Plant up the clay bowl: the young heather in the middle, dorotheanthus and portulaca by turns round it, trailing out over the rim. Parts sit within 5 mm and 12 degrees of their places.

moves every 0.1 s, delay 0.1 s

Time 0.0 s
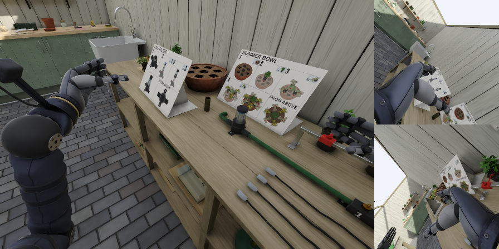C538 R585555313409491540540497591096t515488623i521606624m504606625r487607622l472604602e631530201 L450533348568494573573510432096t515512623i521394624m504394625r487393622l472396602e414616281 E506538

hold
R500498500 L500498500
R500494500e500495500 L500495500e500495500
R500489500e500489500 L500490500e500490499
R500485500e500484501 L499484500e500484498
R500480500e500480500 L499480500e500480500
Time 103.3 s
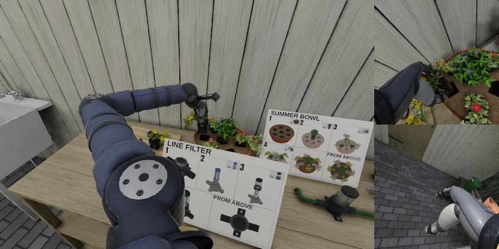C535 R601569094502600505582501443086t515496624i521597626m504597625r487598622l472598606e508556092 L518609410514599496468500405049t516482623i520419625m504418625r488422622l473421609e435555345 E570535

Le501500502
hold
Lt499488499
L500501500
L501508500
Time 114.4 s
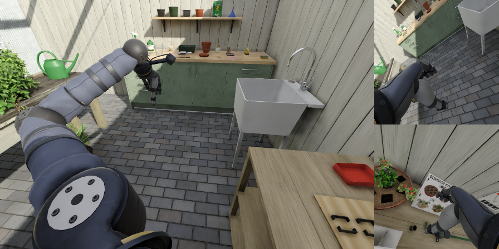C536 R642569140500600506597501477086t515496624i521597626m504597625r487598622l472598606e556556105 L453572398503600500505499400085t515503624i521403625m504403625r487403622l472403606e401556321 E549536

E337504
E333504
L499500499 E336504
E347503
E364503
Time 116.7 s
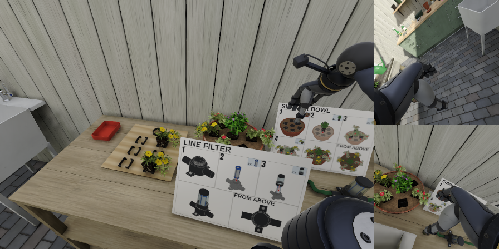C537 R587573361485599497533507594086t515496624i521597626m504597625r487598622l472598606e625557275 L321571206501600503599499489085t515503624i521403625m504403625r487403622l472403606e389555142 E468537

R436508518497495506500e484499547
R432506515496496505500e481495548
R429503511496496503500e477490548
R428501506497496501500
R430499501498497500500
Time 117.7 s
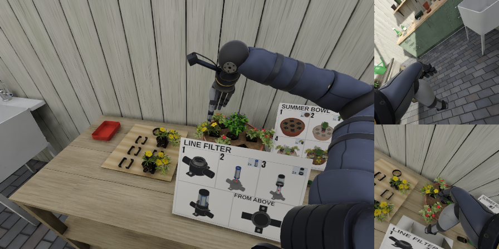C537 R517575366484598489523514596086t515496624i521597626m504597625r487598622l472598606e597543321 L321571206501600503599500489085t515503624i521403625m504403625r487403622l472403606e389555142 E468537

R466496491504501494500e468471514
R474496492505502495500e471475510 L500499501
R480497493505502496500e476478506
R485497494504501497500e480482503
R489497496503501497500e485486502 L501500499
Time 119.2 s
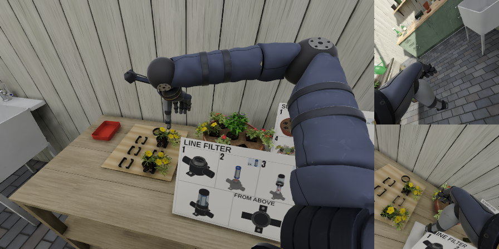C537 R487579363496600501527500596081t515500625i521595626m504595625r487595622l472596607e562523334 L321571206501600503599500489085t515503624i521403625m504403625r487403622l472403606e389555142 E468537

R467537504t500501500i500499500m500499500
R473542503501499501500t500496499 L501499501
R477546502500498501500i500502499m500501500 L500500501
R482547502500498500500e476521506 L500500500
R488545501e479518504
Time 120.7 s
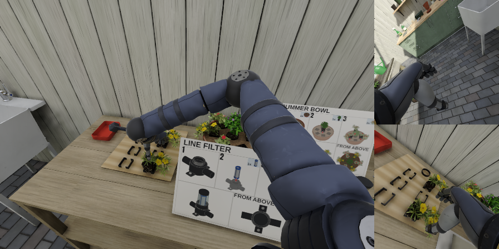C537 R461623366496600501520500598079t515500624i521594625m504594625r487595622l472596607e533542341 L321571206501600503599500489085t515503624i521403625m504403625r487403622l472403606e388555142 E468537

R482531504e476517497
R490529502e484517498
R495525500t500502500r500497500l500498501e490516499 Le499500500
R499521500t500507501i500497500m500499500
R500517500t500502500i500498500m500498500
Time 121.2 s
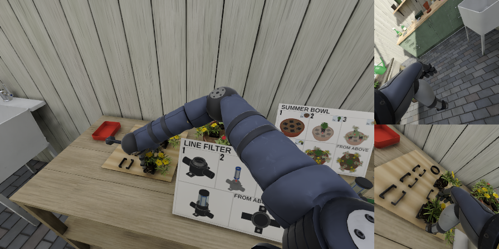C537 R454638367497600501519500598078t515501624i521594625m504594625r487594622l472595607e523552339 L321571206501600503599500489085t515503624i521403625m504403625r487403622l472403606e389555142 E468537

R499508501
Rt500498500
Rm500499500
Rt500505500i500495500m500496500r500496500l500496501
Rt500512500i500488500m500488500r500488500l500489502
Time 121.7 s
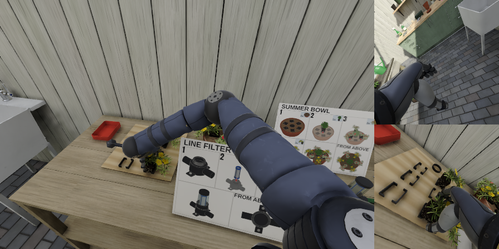C537 R454641367496600501519500598075t515502624i521592625m504592625r487592622l473594608e522554339 L321571206501600503599499489085t515503624i521403625m504403625r487403622l472403606e389556143 E468537

Rt500512500i500488500m500488500r500488500l500489501
Rt500499500i500501500m500488500r500488500l500488500
Rt501504500i500499500m500501500r500497500l500501500
Rt501512500i500495500m500503500l500502500
Rt501519499i500490500m500501499r500502500l500501500
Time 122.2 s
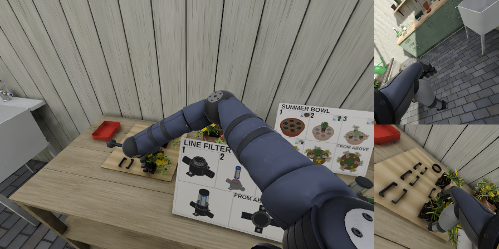C537 R454641367496600501519500598061t515506624i521586625m504579626r487578622l472580609e522554339 L321571206501600503599499489085t515503624i521403625m504403625r487403622l472403606e389556142 E468537

Rt500518499i499490500r500499500l500499500
Rt501519498i499489499m500496499r500497499
Ri499489500r500496499l500499500
Ri500490500
hold
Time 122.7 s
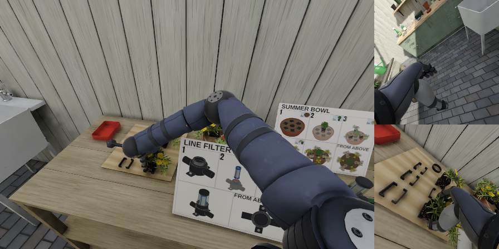C537 R454642367496600501519500598057t515509624i521583625m504580625r487579621l472582609e522554339 L321571206501600503599499489085t515503624i521403625m504403625r487403622l472403606e389556142 E468537

hold
R501494500
R501487500
R501478500
R500470500e503480500
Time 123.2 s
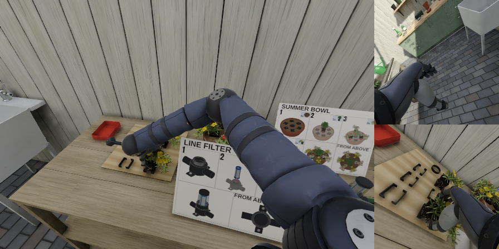C537 R454638367496600501519500598057t515509624i521583625m504580625r487579621l472581609e523553339 L321571206501600503599499489085t515503624i521403625m504403625r487403622l472403606e389556142 E468537

R500463500
R500460500
R500460500
R500463501
R500477500
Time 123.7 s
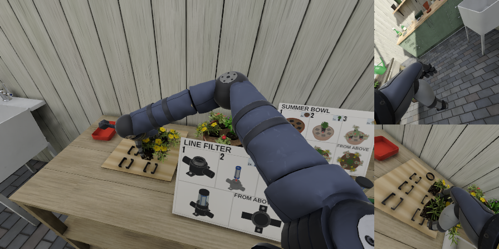C537 R454618367496600501519500598057t515509624i521583625m504580625r487579621l472581609e527542339 L321571206501600503599499489085t515503624i521403625m504403625r487403622l472403606e389556143 E468537

hold
R500499500
hold
R500497500
R501484500500502500500e499490498
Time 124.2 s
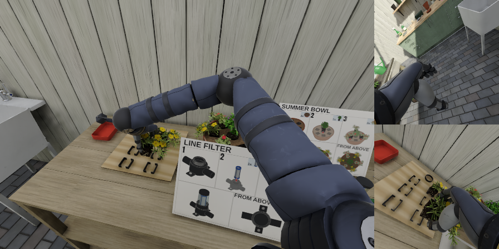C537 R454614367496600501519500598057t515509624i521583625m504580625r487579621l472581609e528539339 L321571206501600503599499489085t515503624i521403625m504403625r487403622l472403606e389556142 E468537

R501469500500505500500e501481496
R502456500500507501500
R505450500499508501500
R509448501499508501500
R511448501500508500500e508476493
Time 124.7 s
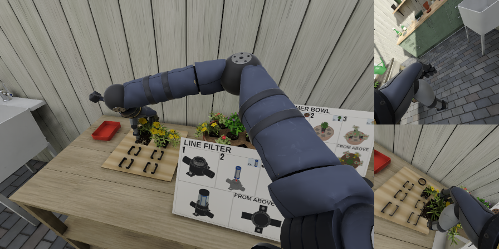C537 R456594367495600501530501595057t515509624i521583625m504580625r487579621l472581609e530531337 L321571206501600503599499489085t515503624i521403625m504403625r487403622l472403606e389556143 E468537

R515449501500508500500e510475492
R518450501500508501500e513477492
R523452502500508501500e517480493
R528455503500508501500e520482493
R533459503500508501500e524484493
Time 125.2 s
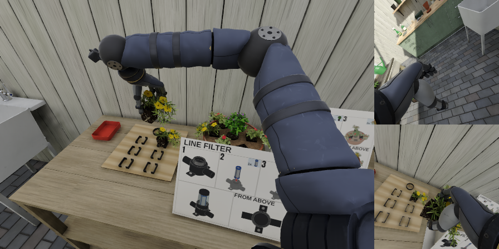C537 R464569368494600502543501590057t515509624i521583625m504580625r487579621l472581609e537518334 L321571206501600503599499489085t515503624i521403625m504403625r487403622l472403606e389556143 E468537

R537463504500508501500t500519498r501497500l501499500e527485493
R542468504500508501500e531482489
R546474504500509500500e534485488
R549479504500509500500e536489487
R550484504500508501500e538491486
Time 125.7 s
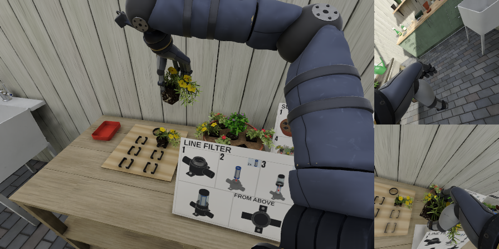C537 R488549370492600503558502582057t514509624i521583625m504580625r488579622l473581609e553510329 L321571206501600503599499489085t515503624i521403625m504403625r487403622l472403606e389556143 E468537

R552489504500508501500e539499489
R553493505500508500500e539507492
R553498505500508500500e538512492
R552502505500509501500e538515491
R552506505500509501500t501519498l499499500e537519491
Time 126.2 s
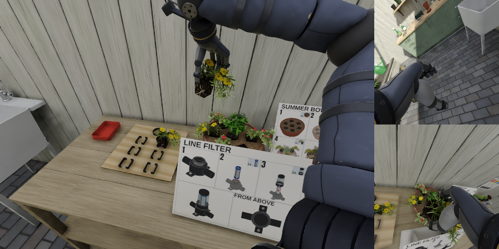C537 R516545373491599505569503572057t514509624i521583625m504580625r488579622l473581609e574511323 L321571206501600503599499489085t515503624i521403625m504403625r487403622l472403606e389555142 E468537

R551510504500508500500e536522491
R550517504501508500500
R548522504501509500500l501499500
R544528504500509501500
R539533503500508501500
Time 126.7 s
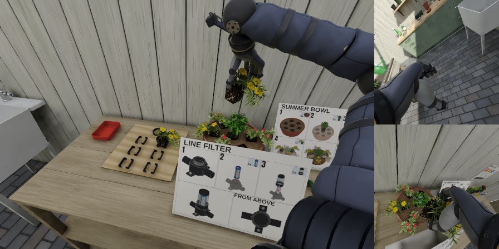C537 R543554375490599507580504560057t514509624i521583625m504580625r488579622l472580609e594524318 L321571206501600503599499489085t515503624i521403625m504403625r487403622l472403606e389556142 E468537

R534539502501508500500
R529543502501508500500
R524547502500508500500
R519549501500509501500
R515550501501509501500
